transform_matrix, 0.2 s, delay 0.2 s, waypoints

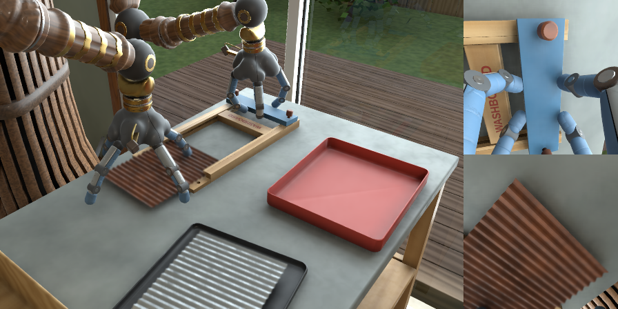R 373 -355 18, -3 -5 -100, -83 56 0, 195, tips 0 -137 159, 138 0 162, 0 138 162, -139 0 161. L 609 -1 46, 9 15 -98, -17 98 13, 64, tips 0 44 178, 42 -3 177, 3 -40 177, -45 5 177. Base. Camera 688 -1190 638, -11 84 -54, 99 13 0
right matrix: -0.559 -0.829 -0.027 0.373 -0.827 0.560 -0.046 -0.355 0.053 -0.004 -0.999 0.018; gripper: 0.195; thumb: 0.000 -0.137 0.159; index: 0.138 0.000 0.162; middle: 0.000 0.138 0.162; ring: -0.139 0.000 0.161
left matrix: -0.981 -0.172 0.094 0.609 -0.157 0.976 0.148 -0.001 -0.118 0.130 -0.985 0.046; gripper: 0.064; thumb: 0.000 0.044 0.178; index: 0.042 -0.003 0.177; middle: 0.003 -0.040 0.177; ring: -0.045 0.005 0.177
base: 0.000 0.000 0.000

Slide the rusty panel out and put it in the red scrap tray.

right matrix: -0.555 -0.826 -0.101 0.356 -0.813 0.564 -0.144 -0.383 0.176 0.003 -0.984 0.033; thumb: 0.000 -0.136 0.159; middle: 0.000 0.138 0.161; ring: -0.120 0.000 0.169
left matrix: -0.981 -0.173 0.087 0.609 -0.160 0.978 0.137 0.000 -0.109 0.120 -0.987 0.039; gripper: 0.050; thumb: 0.000 0.036 0.176; index: 0.033 0.007 0.174; middle: -0.004 -0.032 0.175; ring: -0.034 -0.002 0.174
base: 0.000 0.000 -0.001
